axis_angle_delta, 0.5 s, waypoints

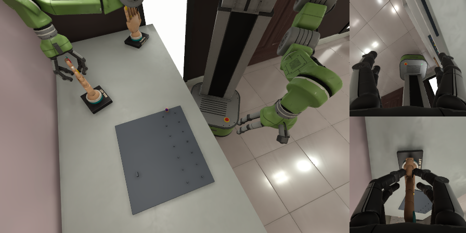R 504 -650 157, 15 15 -98, -80 59 -4, 14, tips 19 -11 144, 18 19 146, -18 28 147, -18 -28 146. L 562 106 102, 0 0 -100, 0 -100 0, 126, tips 18 74 147, 18 -74 147, -18 -74 147, -18 74 147. Base. Camera 861 -134 638, -47 -13 -87, -24 97 -1

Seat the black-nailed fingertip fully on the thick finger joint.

right position: 0.0 0.0 -0.1; gripper: 2.9; thumb: 0.0 -0.8 0.2; index: 0.0 0.8 0.0; middle: 0.0 0.0 0.0; ring: 0.0 0.0 0.0
left position: 0.0 0.0 0.0
base: 0.0 0.0 0.0
